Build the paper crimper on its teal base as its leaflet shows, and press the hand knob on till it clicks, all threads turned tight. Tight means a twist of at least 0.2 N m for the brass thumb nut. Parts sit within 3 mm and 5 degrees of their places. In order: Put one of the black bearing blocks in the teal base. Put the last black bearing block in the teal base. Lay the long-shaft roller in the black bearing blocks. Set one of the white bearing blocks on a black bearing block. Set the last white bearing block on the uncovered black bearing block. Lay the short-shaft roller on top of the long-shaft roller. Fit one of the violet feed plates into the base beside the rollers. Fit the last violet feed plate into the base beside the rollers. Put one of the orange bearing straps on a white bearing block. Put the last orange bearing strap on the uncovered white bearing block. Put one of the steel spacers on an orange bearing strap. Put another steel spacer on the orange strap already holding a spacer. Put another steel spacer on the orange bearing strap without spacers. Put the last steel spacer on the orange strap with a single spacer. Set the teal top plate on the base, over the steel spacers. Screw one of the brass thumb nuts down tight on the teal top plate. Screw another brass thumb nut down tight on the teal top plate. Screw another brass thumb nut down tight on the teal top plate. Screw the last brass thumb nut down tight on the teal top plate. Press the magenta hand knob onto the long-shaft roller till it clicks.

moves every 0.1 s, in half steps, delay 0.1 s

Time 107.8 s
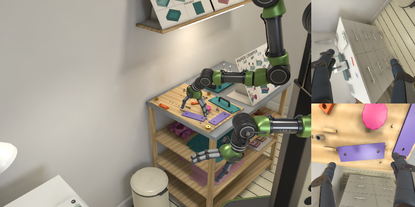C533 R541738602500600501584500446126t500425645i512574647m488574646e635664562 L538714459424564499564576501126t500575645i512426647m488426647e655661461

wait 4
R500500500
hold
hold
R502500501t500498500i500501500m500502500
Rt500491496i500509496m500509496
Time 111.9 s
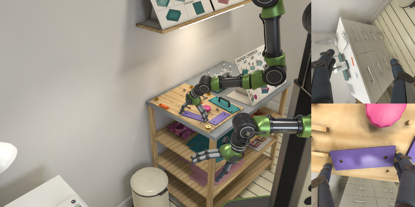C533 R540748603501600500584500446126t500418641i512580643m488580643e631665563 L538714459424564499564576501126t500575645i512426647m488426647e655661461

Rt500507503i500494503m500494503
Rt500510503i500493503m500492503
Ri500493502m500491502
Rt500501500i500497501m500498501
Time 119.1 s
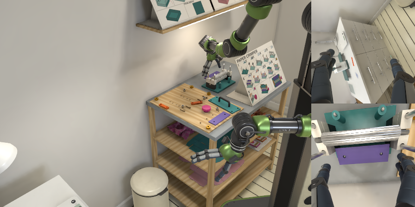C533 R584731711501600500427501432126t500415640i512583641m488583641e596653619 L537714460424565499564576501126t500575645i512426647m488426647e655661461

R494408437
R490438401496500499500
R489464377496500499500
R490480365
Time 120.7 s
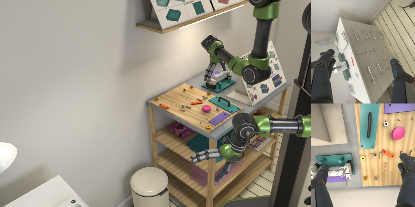C533 R580710654501600500427501431126t500412638i512587639m488587639e611667570 L538714460424564499564576501126t500575645i512426647m488426647e655661461

hold
R501494498 L501494498
R501480498e500482500 L501482498e500482500
R501462498e500464500 L501464498e500464500
R500450500e500450500 L501450498e500450500
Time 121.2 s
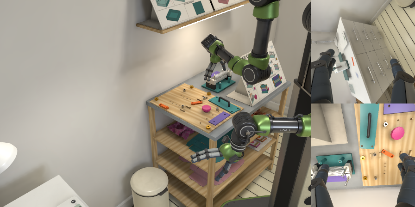C533 R580709654501600500427501431126t500412638i512587639m488587639e611667570 L537713460424564499564576501126t500575645i512426647m488426647e655661461

R503450500e500446500 L501450498e500446500
R503460500e500456500 L501460498e500456500
R501476498
hold
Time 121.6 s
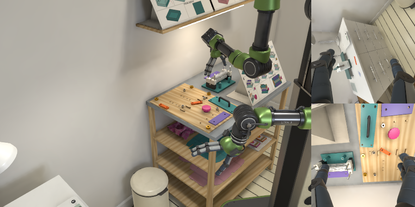C533 R580701654501600500427501431126t500412638i512587639m488587639e611659570 L537705459424564499564576501126t500575645i512426647m488426647e655653461

L500496500
hold
hold
hold
R504500483
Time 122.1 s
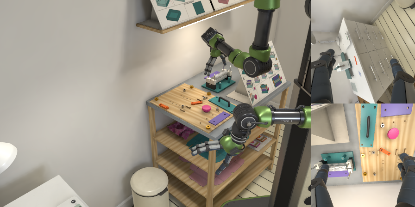C533 R580700654501600500427501431126t500412638i512587639m488587639e611657570 L537704460424565499565576501126t500575645i512426647m488426647e655652461

R504506464501500498500
R501524438501500496500
R497540418501500493500
R490556404502502491500
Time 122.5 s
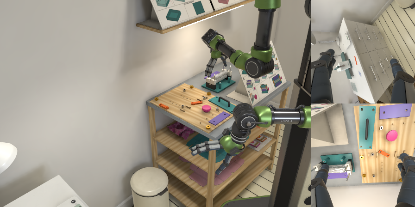C533 R580702649502600500427502431126t500412638i512587639m488587639e614657566 L537704460424564499564576501126t500575645i512426647m488426647e655652461

R482564398502502489500
R475568397502500489500 L503500500
R474568396502500489500
R477566395
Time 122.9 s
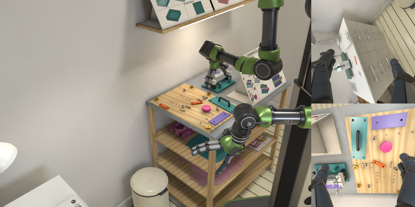C533 R577712633508600501427507432126t500412638i512587639m488587639e622656560 L537704459424564499564576501126t500575645i512426647m488426647e655652461

R482564392500500500500
R492564390499502507500
R502564391497502513500
R508564402496502517500
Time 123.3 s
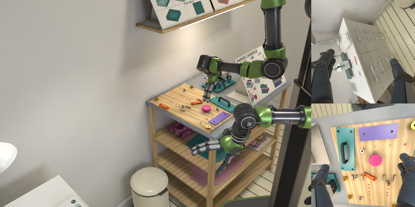C533 R574722617511599503428510432126t500412638i512587639m488587639e629655560 L537704460424564499564576501126t500575645i512426647m488426647e655651461

R514564417496500517500
R510556443495500515500
R507548464
R503530484
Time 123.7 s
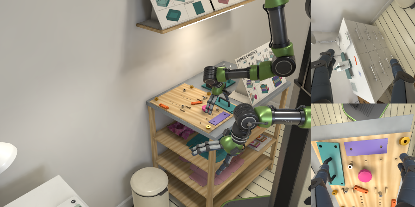C533 R575732602503600502427504432126t500412638i512587639m488587639e639653561 L538704459424564499564576501126t500575645i512426647m488426647e655651461

R501516493497500503500
hold
hold
hold
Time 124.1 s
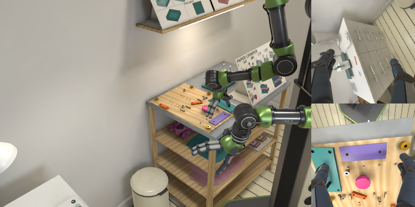C533 R575737598500600500426500432126t500412638i512587639m488587639e639653561 L538704460424564499564576501126t500575645i512426647m488426647e655651461

R500514500t500501501i500498501m500499501
R499530502t500504502i500495502m500497501
R497542500t500503502i500497502m500497502
R498546499t500504502i500497502m500497502
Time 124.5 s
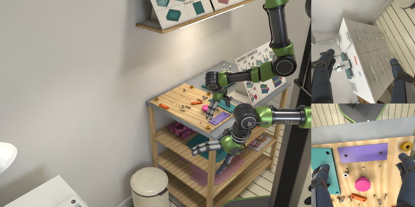C533 R575740598500600500426500432126t500414639i512584640m488585640e639653562 L538704459424564499564576501126t500575645i512426647m488426647e655651461

R500544500t500506503i500496502m500496502
R501538498t500499500i500500501m500499500
R500524500t500498499i500501499
Ri500502499m500502499
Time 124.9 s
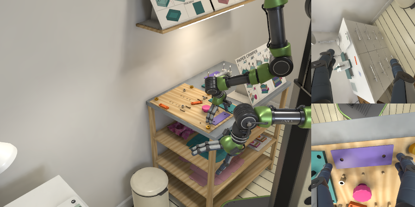C533 R575748598500600500426500432126t500417641i512583642m488582641e636654563 L538704460424564499564576501126t500575645i512426647m488426647e655651461

hold
hold
hold
R504488501
R504474501497500503500
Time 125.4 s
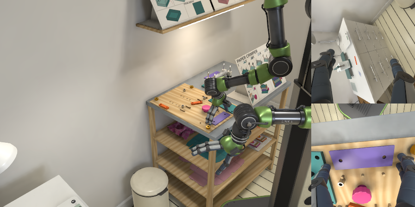C533 R575748598501600501426501432126t500415639i512584641m488584640e635654563 L538704459424564499564576501126t500575645i512426647m488426647e655651461

R504460501
R504456501
R503456500
R503462500
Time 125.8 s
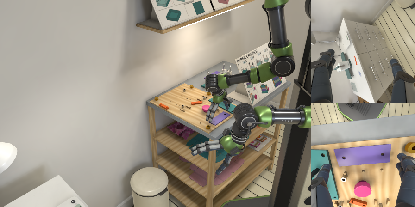C533 R575743598499600500426499432126t500415639i512584641m488584640e638653562 L538704460424564499564576501126t500575645i512426647m488426647e655651461

R502474501
hold
hold
hold
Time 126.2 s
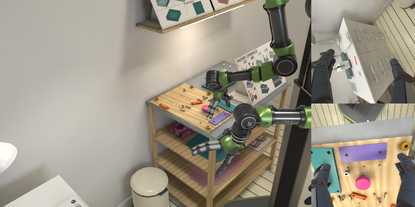C533 R576738599499600500426499432126t500415639i512584641m488584640e640652561 L538704459424564499564576501126t500575645i512426647m488426647e655651461

hold
R500496500499508502500
R499492502499516502500
R497492503500528503500
R496496505502538504500
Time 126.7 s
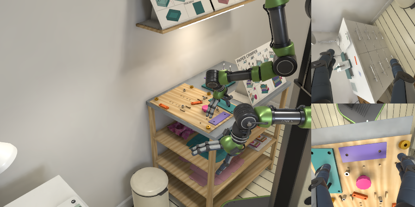C533 R575738599499600499424499435126t500415639i512584641m488584640e639653561 L538704459424564499564576501126t500575645i512426647m488426647e655651461

R496500505500544506500
R496504505500548506500
R496506505499548507500
R498508506499550507500
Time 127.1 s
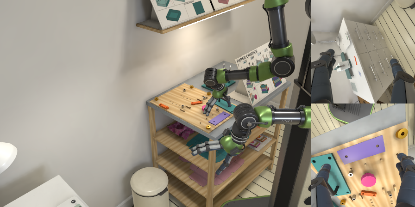C533 R575737599496600500413497451126t500415639i512584641m488584640e637653560 L538704460424564499564576501126t500575645i512426647m488426647e655651461

R498508506499550507500
R499508504499550507500
R497508503499550507500
R499508502499548507500
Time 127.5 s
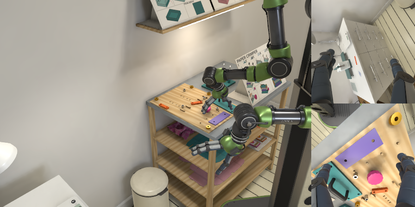C533 R574738600492600502403493479126t500415639i512584641m488584640e634654559 L538704459424564499564576501126t500575645i512426647m488426647e655651461

R500508503499548507500
R500506503496548507500
R500504503496550507500
R502504501496550507500
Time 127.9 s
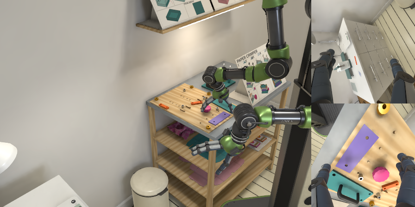C533 R574740601489599504401488510126t500415639i512584641m488584640e632654558 L538704460424564499564576501126t500575645i512426647m488426647e655651461

R504504501496550507500
R504502501495550506500
R504500501495550506500
R506500500495548506500
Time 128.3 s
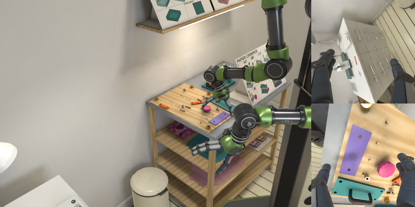C533 R574741601486599505409485539126t500415639i512584641m488584640e630654556 L538704460424564499564576501126t500575645i512426647m488426647e655651461

R506500500495548506500
R505498497493548505500
R505496497493550505500
R507496495492550503500
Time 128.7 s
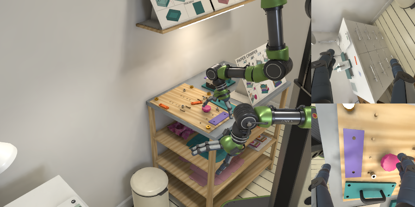C533 R574741601484599507424484563126t500415639i512584641m488584640e629654553 L538704460424564499564576501126t500575645i512426647m488426647e655651461

R507496495492550503500
R507496495492548503500
R507494495492548503500
R507492495493548502500
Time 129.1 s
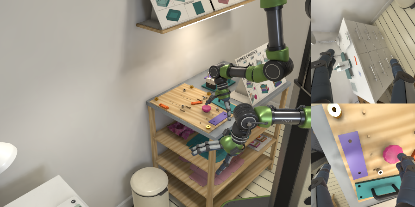C533 R575740600484599507446486583126t500415639i512584641m488584640e629654551 L538704460424564499564576501126t500575645i512426647m488426647e655651461

R507492495492550501500
R505492494492550501500
R505492494490550499500
R507490492490548499500
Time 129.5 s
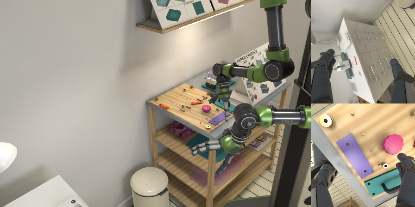C533 R576739600485599507469489594126t500415639i512584641m488584640e628653548 L538704459424564499564576501126t500575645i512426647m488426647e655651461

R507490492491548498500
R504490493491548498500
R504490493493550496500
R504490493493550496500
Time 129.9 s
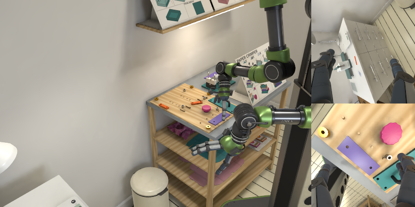C533 R577737598488599505500495600126t500415639i512584641m488584640e627652545 L538704459424564499564576501126t500575645i512426647m488426647e655651461

R505490491493550496500
R504490493493548496500
R504492493493548496500
R504492493494548495500
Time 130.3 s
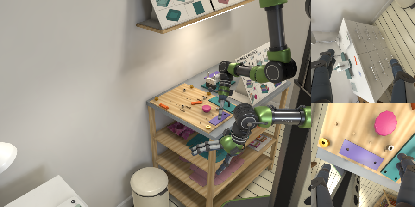C533 R578736597492600504529499596126t500415639i512584641m488584640e627651541 L538704459424564499564576501126t500575645i512426647m488426647e655651461

R505494491494550495500
R505496491494550495500
R502500491495548493500
R502504491495542493500
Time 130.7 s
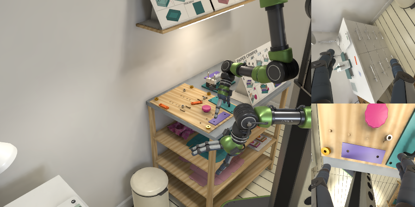C533 R578735596496600502555501584126t500415639i512584641m488584640e628650538 L538704459424564499564576501126t500575645i512426647m488426647e655651461

R502512494497534495500
R503516497497524497500
R503514497498514499500
R501508498
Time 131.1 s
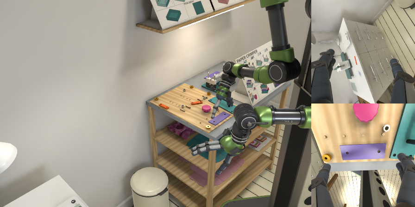C533 R579736594500600500571501570126t500415639i512584641m488584640e629649536 L538704459424564499564576501126t500575645i512426647m488426647e655651461

hold
hold
hold
R500516500
R499532502501502498500
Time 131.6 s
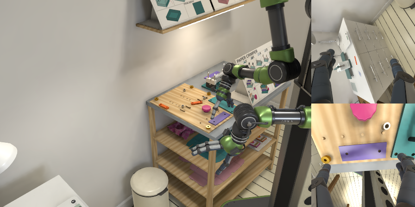C533 R579737594500600499573501568126t500415639i512584641m488584640e629649536 L538704459424564499564576501126t500575645i512426647m488426647e655651461

R499544502
R500548503
R502544501
R500538500
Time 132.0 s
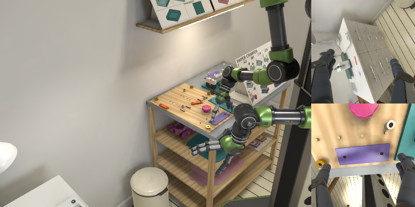C533 R579744594501600500574500567126t500415639i512584641m488584640e628650538 L538704459424564499564576501126t500575645i512426647m488426647e655651461

R500524500
hold
hold
Rm500499501
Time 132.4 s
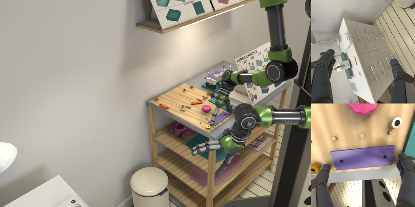C533 R579748594501600500574499567126t500415639i512585640m488585640e628651540 L538704459424564499564576501126t500575645i512426647m488426647e655651461

R502506501i500498501
hold
R502498501
R502484501
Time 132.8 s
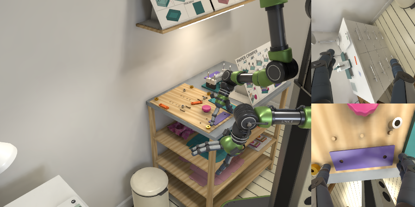C533 R579748594502600501574498567126t500415639i512585640m488585640e628651540 L538704459424564499564576501126t500575645i512426647m488426647e655651461

R502470501498498506500m500498501
R502458501498500506500m500499501
R503456500
R503458500497500503500i500501500m500501500
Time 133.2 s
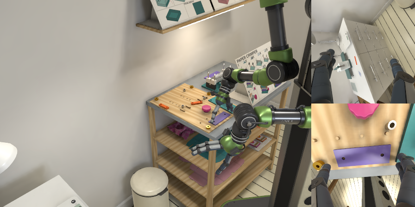C533 R579744595500600500574500568126t500415639i512583641m488583641e628650538 L538704460424564499564576501126t500575645i512426647m488426647e655652461

R503468500
R502480501
hold
Ri500499500
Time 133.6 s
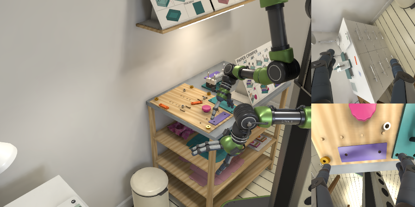C533 R579738595499600499574501568126t500415639i512585641m488584641e628649536 L538704459424564499564576501126t500575645i512426647m488426647e655651461

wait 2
R500502500t500508505i500490506m500489506
R500506500501500498500t500511506i500488506m500486506
R497512500t500511505i500488505m500486505
R499514502t500511503i500488502m500488502
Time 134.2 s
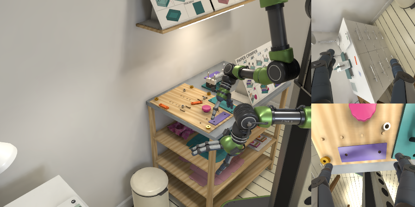C533 R579739595499600499574501568126t500421643i512577645m488577645e628649536 L538704459424564499564576501126t500575645i512426647m488426647e655651461

R499514502501500498500t500507501i500494500m500495500
R499514502t500505500i500496500m500496500
R499514502t500501500i500501500m500501500
R499514502t500504501i500497501m500497501
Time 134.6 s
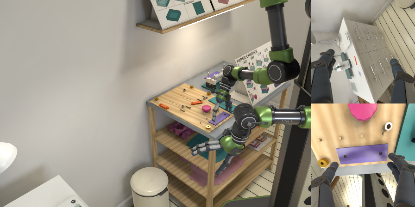C533 R579741595500600500574500568118t500431646i512566647m488566647e628650537 L538704459424564499564576501126t500575645i512426647m488426647e655651461

R499514502t500502500i500498500m500499500
R499514502t500503500i500498500m500498500
R499514502t500505501i500496501m500496501
R499514502t500499500i500501500m500501500
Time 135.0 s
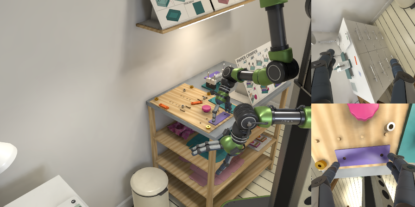C533 R578743595500600500574500568113t500434646i512564647m488564647e628650539 L538704459424564499564576501126t500575645i512426647m488426647e655651461

R500514500t500499499m500501499
R500512500i500502499
R500510500
R498508499
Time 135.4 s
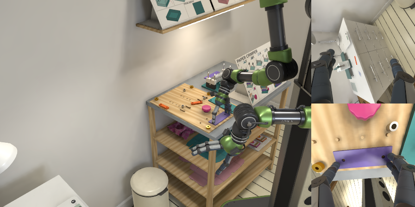C533 R578746595500600500574500568113t500435646i512565647m488564647e628651540 L538704459424564499564576501126t500575645i512426647m488426647e655651461

R500498500
Rt500499500i500499500
R502498501
hold
